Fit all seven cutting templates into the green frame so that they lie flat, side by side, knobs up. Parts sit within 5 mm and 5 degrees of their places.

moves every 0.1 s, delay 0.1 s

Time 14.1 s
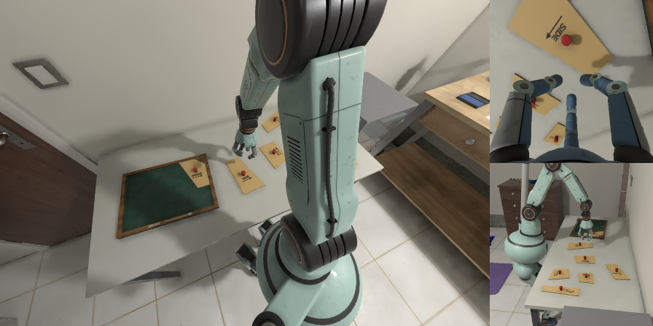C557 R509648362498600500434499576032t500476646i521512647m479512646e522517310

R558501512
R558500512
R558500512
R559501512
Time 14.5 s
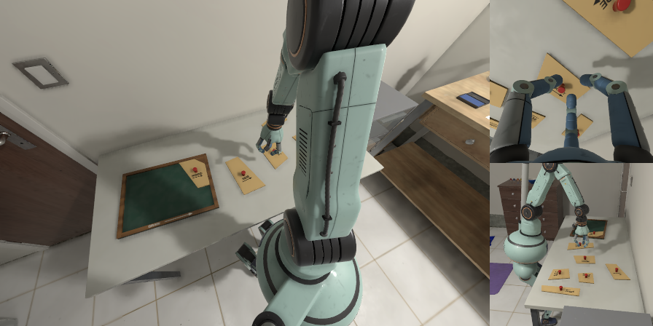C557 R535648367498600500435499576032t500476646i521512647m479512646e531517313

R559501512500501499500
R558501511
R558500512
R559500512500500498500
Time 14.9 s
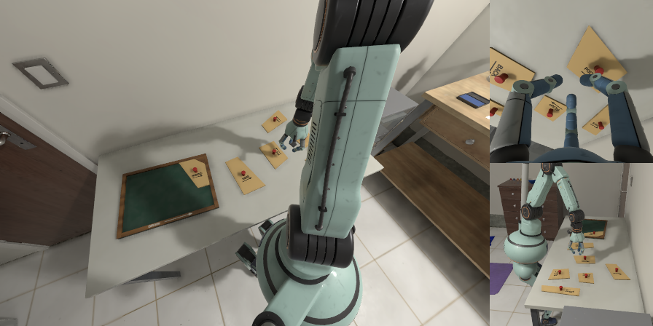C557 R560648371498600500435499576032t500476646i521512647m479512646e542520319

R559500512
R558500512
R558501512500501499500
R557501512
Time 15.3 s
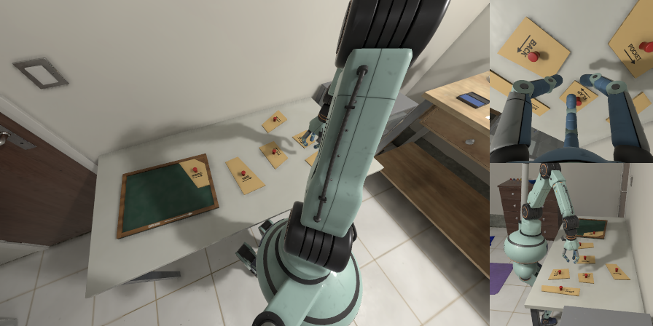C557 R586648376499600500435499576032t500476646i521512647m479512646e554525325

R557501512
R557503511
R554507510500501499500
R548510509
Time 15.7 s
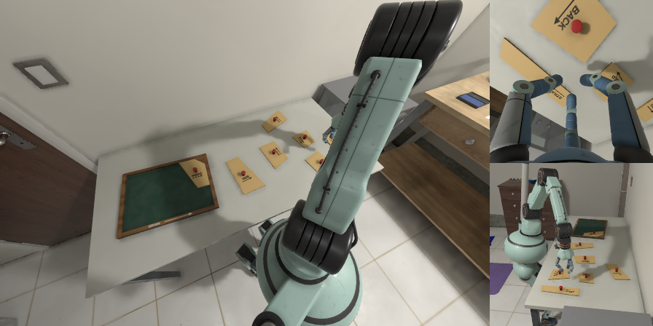C557 R611649381499600500436499577032t500476646i521512647m479512646e569534329

R538513507
R529515506
R516513504500500499500
R506509502
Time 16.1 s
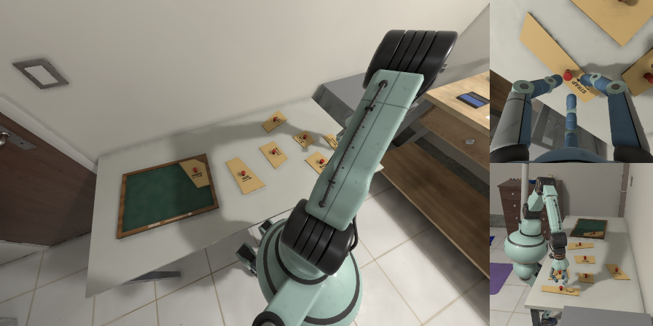C557 R626655384499600500436500577032t500476646i521512647m479512646e578542333

R501504500
hold
hold
hold
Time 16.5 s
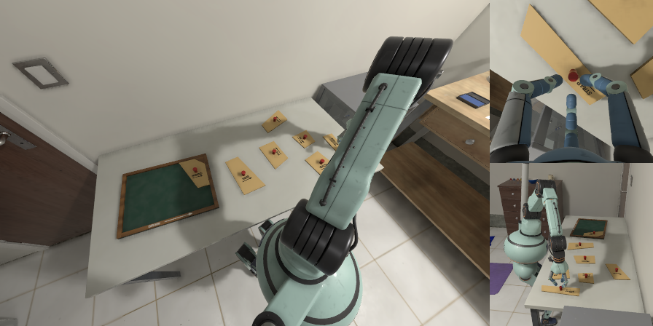C557 R627657384500600500436500577032t500476646i521512647m479512646e578543333

R498503500
R497507500
R497512500
R498516499
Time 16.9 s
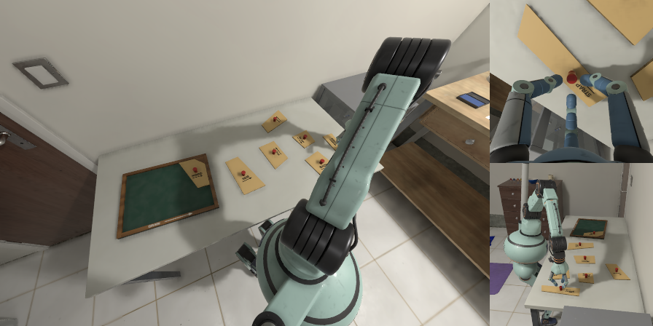C557 R626660384500600500436500577032t500476646i521512647m479512646e578544334

R499516499
R500514500
R500509500
R500506500
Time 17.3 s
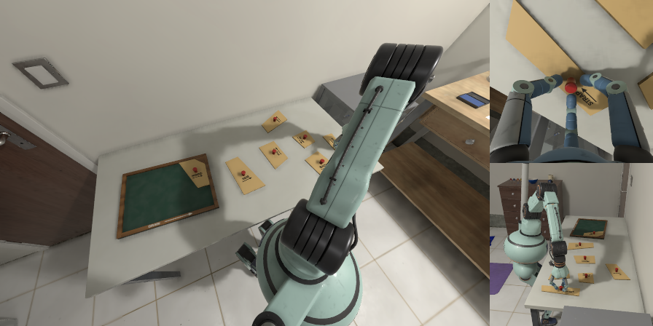C557 R625665384500600500436500577032t500476646i521512647m479512646e579547336

hold
hold
Rt500504500i496498500m504498500
hold
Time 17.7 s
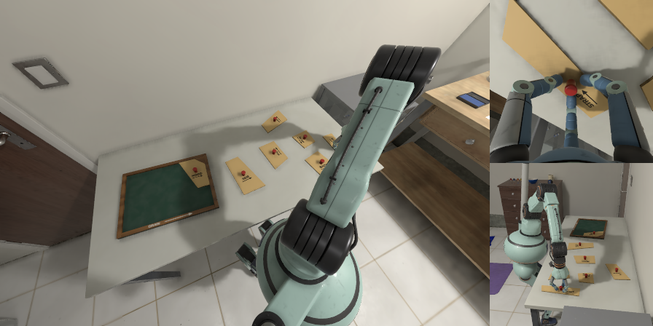C557 R625666384500600500436500577031t500477646i520512647m479512646e579547336

Rt500504500i496498500m504497500
Rt500504500i496497500m504497500
Rt500504500i496497500m504497500
Rt500504500i496497500m504498500
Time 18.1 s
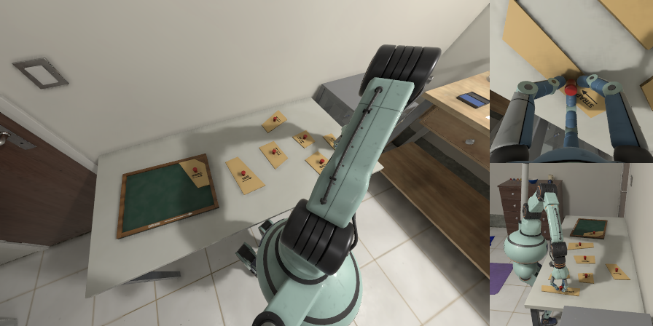C557 R626666384500600500436500577019t500482646i515509647m484509647e579547336

Rt500504500i495498500m504498500
Rt500504501i495498500m504498500
Rt500504500i497499500m504498500
Rt500504498i493496496m507496497
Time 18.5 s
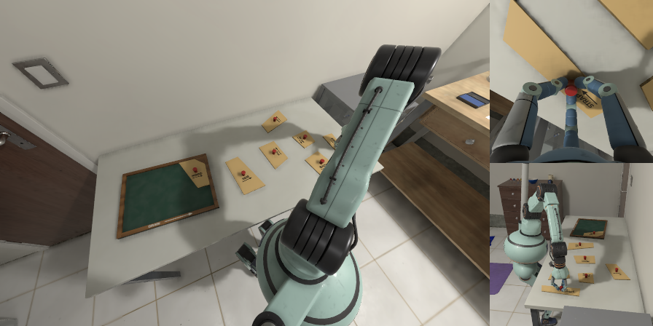C557 R626666384500600500436500577013t500485647i512507648m487507648e579547336

Rt500514491i481488486m519489487
Rt500522486i471483477m529483477
Rt500518489i477487483m523487483
Rt500517490
hold
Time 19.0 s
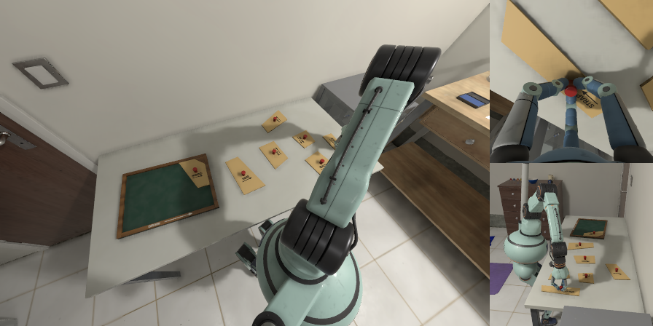C557 R625666384500600500436500577009t500487646i511506646m489506646e579547336

Ri477487484
hold
R500499500
R500494500
R499488499
R497483498
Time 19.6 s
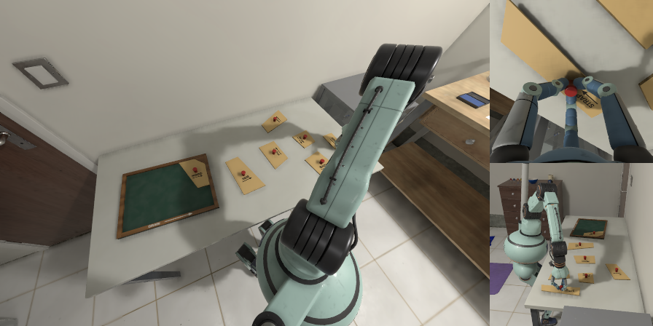C557 R625664384500600500436500577009t500487646i511506646m489506646e579546335

R492480496500499500500
R479476492500495500500
R464474486500492500500t500520488i475486481m526485480
R452479481500491500500t500522486i472484478m528484477
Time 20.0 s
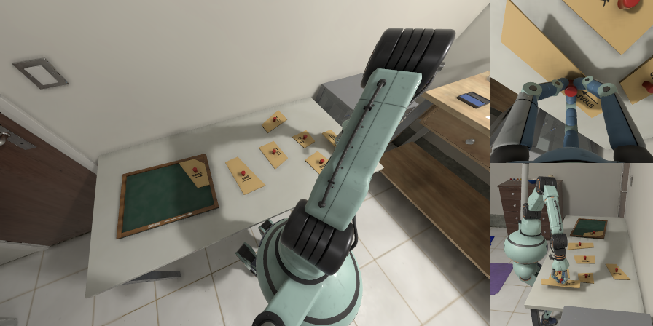C557 R616654380500600500432500573009t500487646i511506646m489506646e571536330

R447488478500490500500t500524485i469483475m531482474
R445496478499489501500
R446499479499489501500t500524485
R446500479499489501500
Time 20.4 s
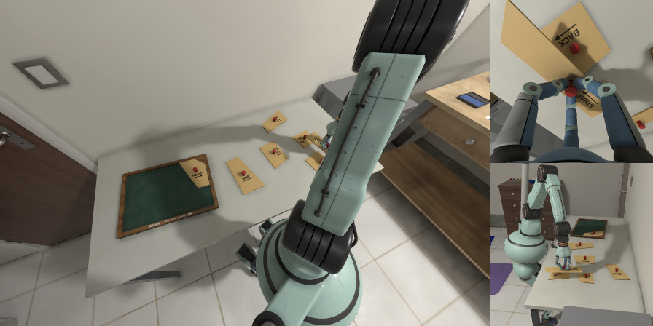C557 R593651371500600500421500561009t500487645i511506646m489506646e556525323

R444500477500489501500
R444500477500489500500
R445500478499489500500
R445500478499490501500
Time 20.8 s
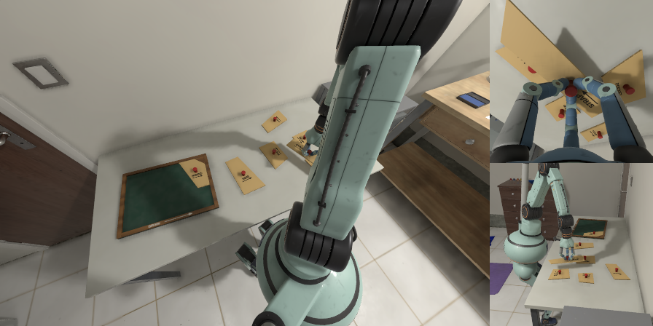C557 R569651361501600500412501547009t500487645i510506646m489506646e543518315

R446500478500490501500
R445500478500489501500
R444500478499489501500
R445500479499489501500
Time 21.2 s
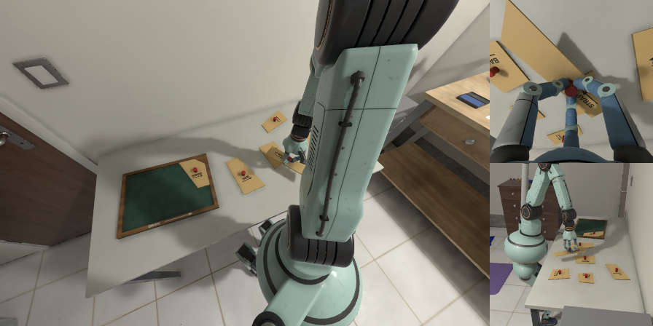C557 R544651351501600500405501532009t500487645i510506646m489506646e532514307

R445500479500489501500
R445499478500489501500
R444499478500489501500
R445500479499490501500
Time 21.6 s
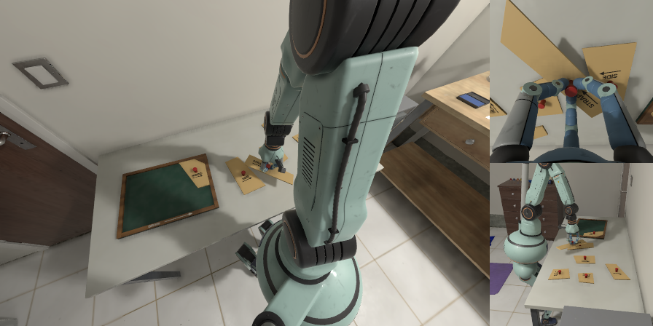C557 R521651341501600501401501516009t500487645i510506646m489506646e525512299

R444500479499490501500
R443500478499489501500
R443500478500489502500
R444500478500489502500
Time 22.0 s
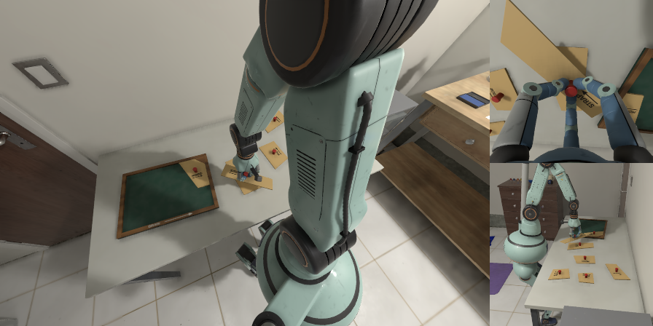C557 R497651332501600501400501500009t500487645i510506646m489506646e519512296

R444499478499490501500
R443500478499489501500
R444500479499489501500
R443500478499489501500
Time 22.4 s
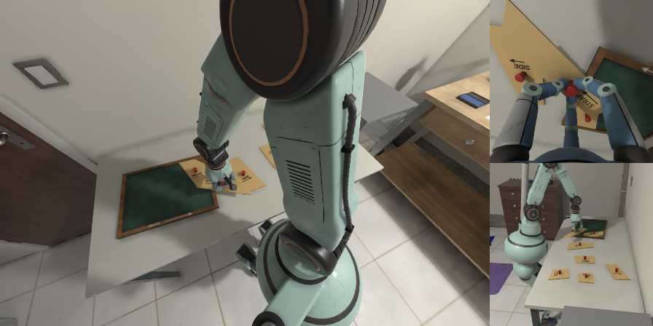C557 R473651322501600500401501484009t500487645i510506646m489506646e510514295

R442500477499489501500
R443500478500489501500
R443500478500489501500
R443500478499490501500
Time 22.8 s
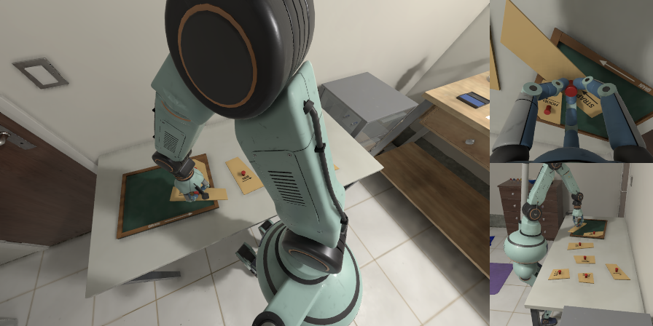C557 R449651312500600501405501467009t500487645i510506646m489506646e498519293

R443500478499490501500
R444501478500489501500
R446502479500489501500
R449506480500490500500
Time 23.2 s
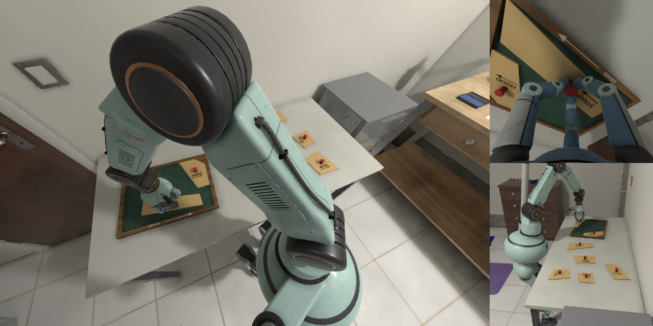C557 R424651303500600500412500452009t500487645i510506646m489506646e484527291

R454511482500491500500
R464516486500493501500
R475517490500495501500
R487514495
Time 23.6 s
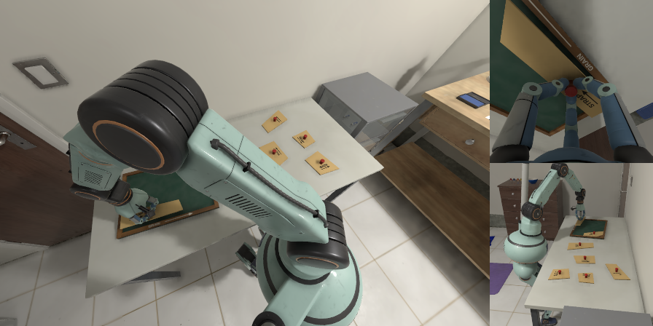C557 R408657296501600500418501443009t500487645i510506646m489506646e473537288

R495510498
R499504500
R500501500499500501500
hold
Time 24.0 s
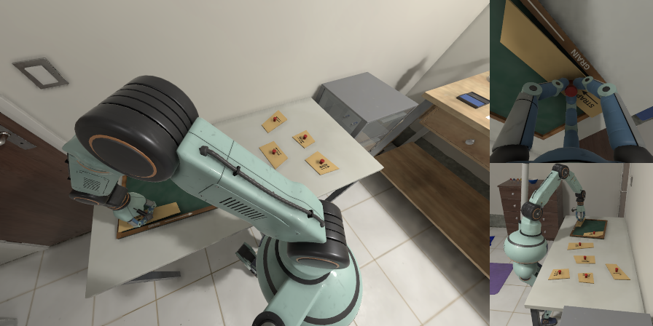C557 R407660296500600500418500443009t500487645i510506646m489506646e471539288

hold
R502503502499501501500
R503506504498502501500
R502507503
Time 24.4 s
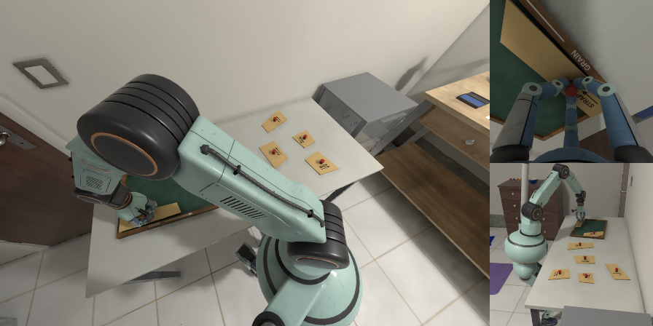C557 R408661297499600498417498444009t500487645i510506646m489506646e471539289

R501507501
R500506499i470484476m531482473
R500505499
R499503498
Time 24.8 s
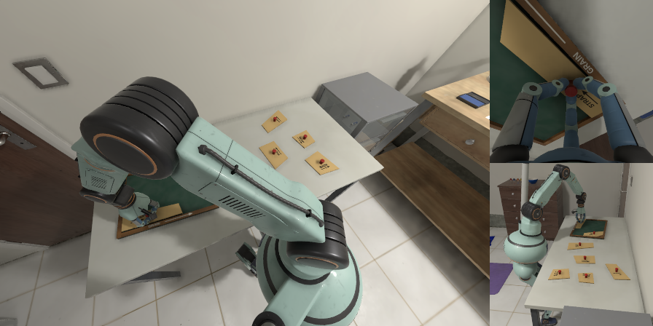C557 R408664297499600498417498444009t500487645i510506646m489506646e470540290

R499502497
R499501498
R499501499t500518489i476487483m525485481
Rt500506497i491495496m509495495
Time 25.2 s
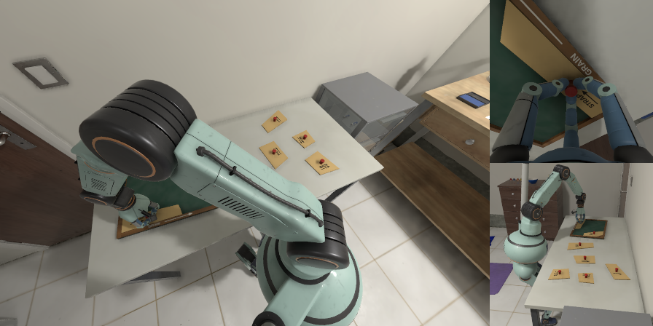C557 R407665296499600498417498444009t500487645i511506646m489506646e469541289

R500499500t500499500i501500500m499500500
Rt500497500i502502500m498502500
Rt500496500i504503500m496502500
R500498500t500490500i510506499m491505499
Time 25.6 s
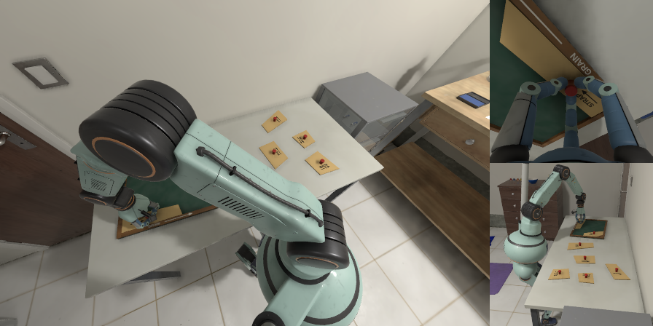C557 R407664296499600498417498444015t500483646i513508646m486508646e469541289

R500497500i509505500m492505500
R500495500t500495500i506503500m495503500
R500492500t500499501
R500484500
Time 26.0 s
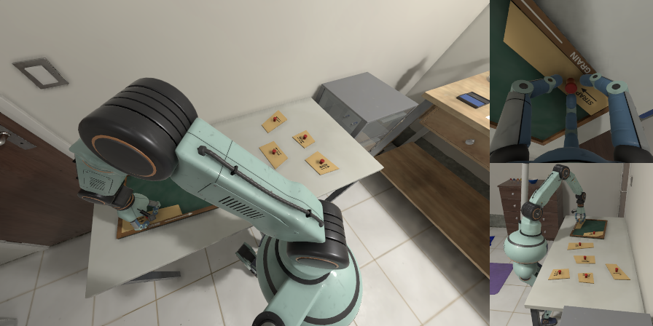C557 R407662296499600498417498444032t500476646i521512646m479512646e470539289

R501478500
R505479503
R512484507500499500500
R525486514500501499500
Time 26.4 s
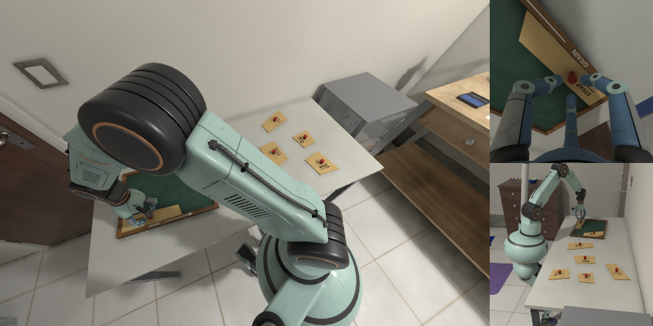C557 R411653298499600498417498444032t500476647i521512646m479512646e476534289

R538487521500503499500
R547490525500504500500
R549494526500505500500
R549497527501505499500
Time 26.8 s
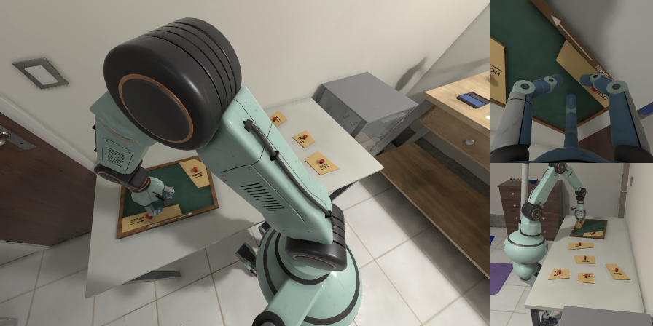C557 R429649307498600498414497449032t500476647i521512646m479512646e488524293

R549499528501504499500
R549500528501504499500
R549500527500505499500
R550500527500505499500
